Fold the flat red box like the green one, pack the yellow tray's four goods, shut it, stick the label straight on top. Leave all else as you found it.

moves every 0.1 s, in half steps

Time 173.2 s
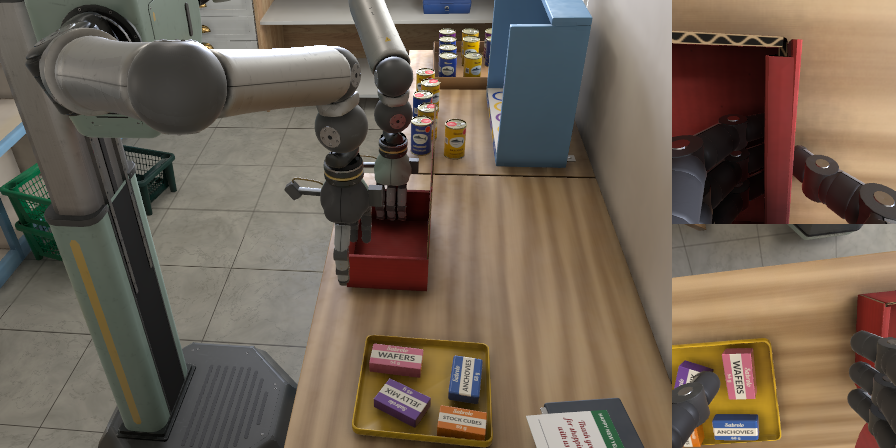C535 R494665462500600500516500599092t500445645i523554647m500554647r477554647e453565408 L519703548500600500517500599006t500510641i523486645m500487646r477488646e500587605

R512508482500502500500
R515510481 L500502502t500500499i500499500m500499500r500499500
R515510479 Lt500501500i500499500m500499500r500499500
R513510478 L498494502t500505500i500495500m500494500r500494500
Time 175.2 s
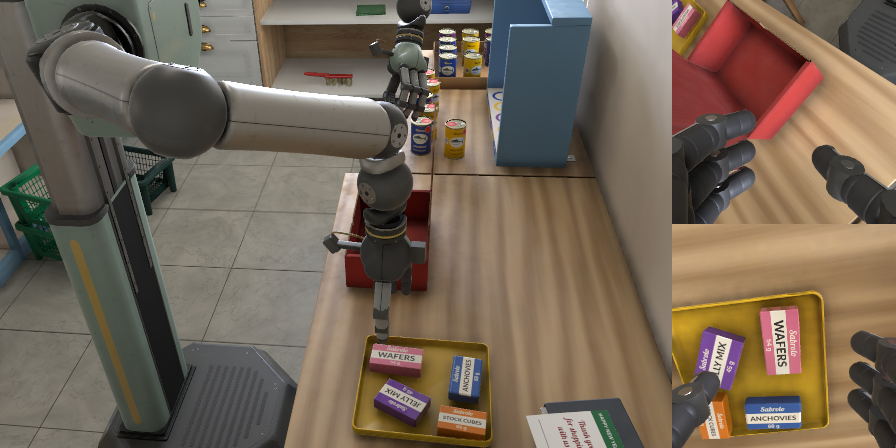C535 R509677441500600500520500598092t500445645i523554647m500554647r477554647e452571406 L524655574480575437447545572039t500529645i523472646m500472647r477472647e473576655

L546458475454470578500
R498498500 L549462472451472583500
L549466472450476585500
L543472471454480578500e547580428
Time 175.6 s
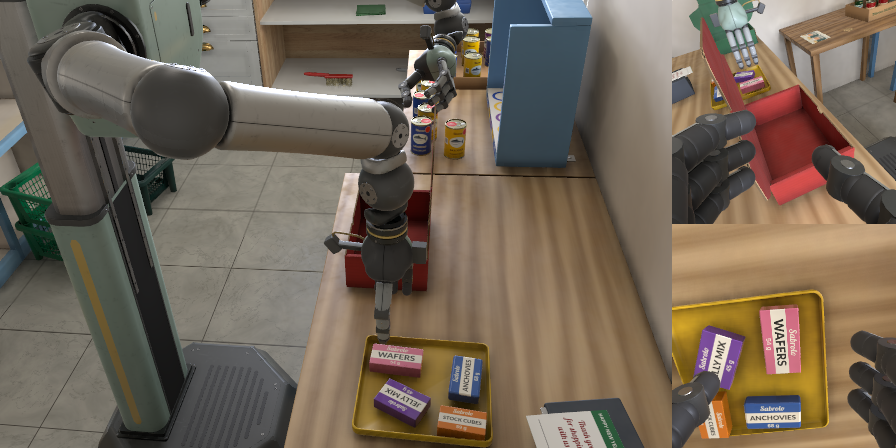C535 R509677441500600500520500598092t500445645i523554647m500554647r477554647e452571406 L536647568462529412413522545039t500529645i523472646m500472647r477472647e485588642

L537476471460482569500e532582439
L523482480470486551500
L511488488483492529500
L503494495493496513500
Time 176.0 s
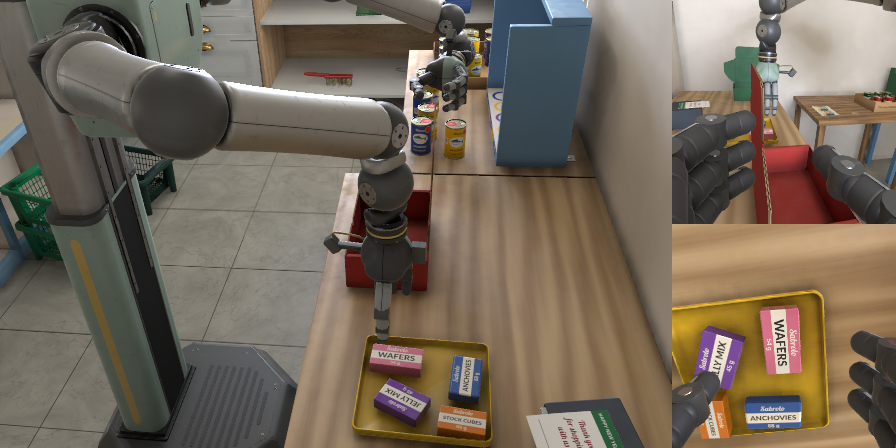C535 R509677441500600500520500598092t500445645i523554647m500554647r477554647e452571406 L541643564465502406406501535039t500529645i523472646m500472647r477472647e488600633

L499496496497498503500
hold
hold
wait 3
L496496499
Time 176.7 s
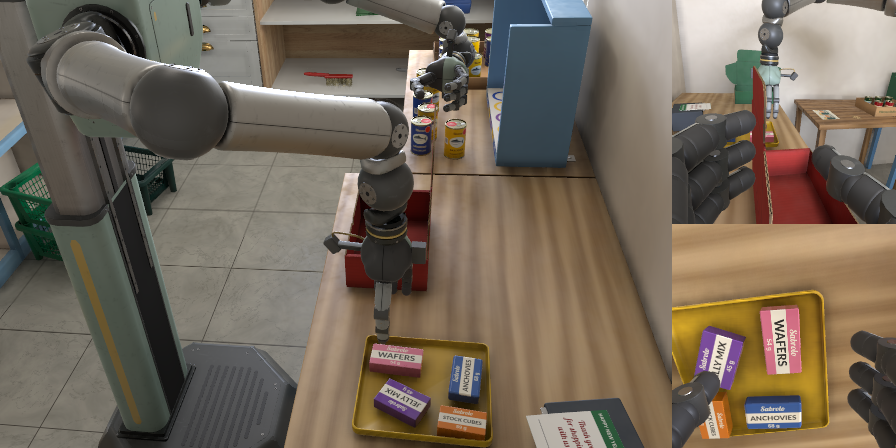C535 R509677441500600500520500598092t500445645i523554647m500554647r477554647e452571406 L541643564466500406406500534039t500529645i523472646m500472647r477472647e488601633

hold
hold
hold
R508520500t500504500i500497500m500498500r500498500
R519542498t500507500i500494500m500494500r500495500
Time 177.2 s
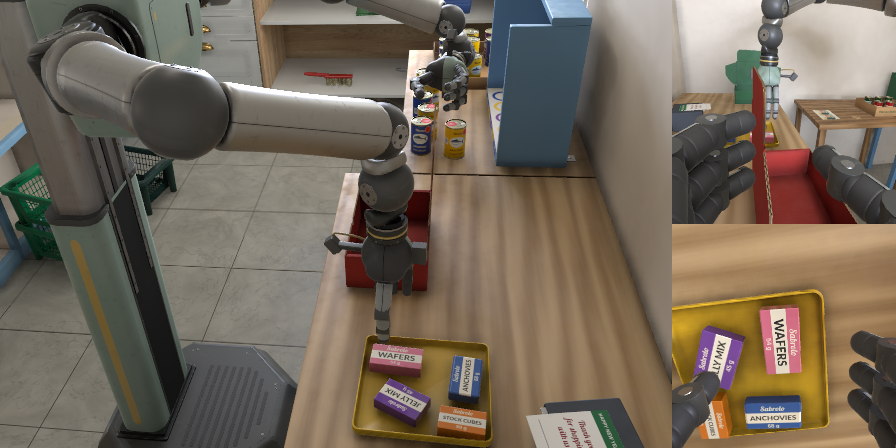C535 R510678441501600500520500598091t500445645i523553647m500554647r477554647e453572407 L541642564466500406406500534039t500529645i523472646m500472647r477472647e488601633

R523560497t500510500i500491500m500491500r500491500
R523560497500502500500t500510500i500489500m500489500r500489500
R515558497i500489500m500489500r500489500
R506552499t500505500i500488500m500488500r500489500 L496498499
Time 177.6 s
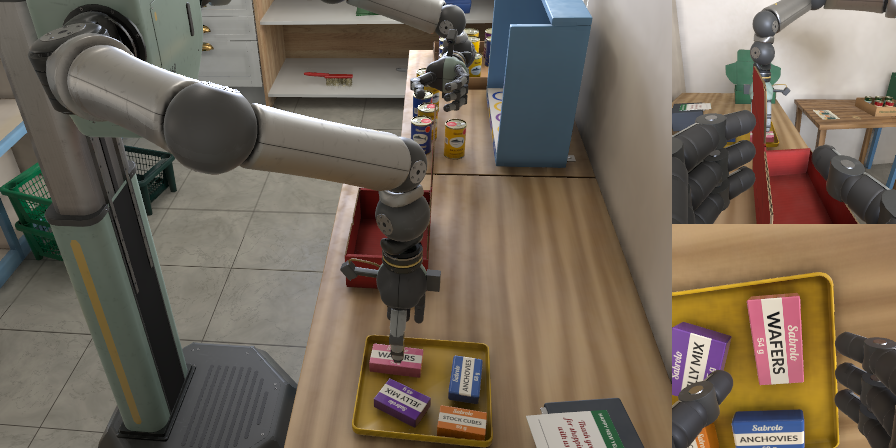C535 R514690441500600500521500598072t500454645i523544647m500544647r477544647e459579411 L541643564466500406406500534039t500529645i523472646m500472647r477472647e488601633

R500550500t500505500i500488500m500488500r500489500
R500544500t500506500i500488500m500488500r500488500
R498536500t500508500i500488500m500488500r500488500 L496498499
R498526500t500510500i500495500m500494500r500493500e512512511
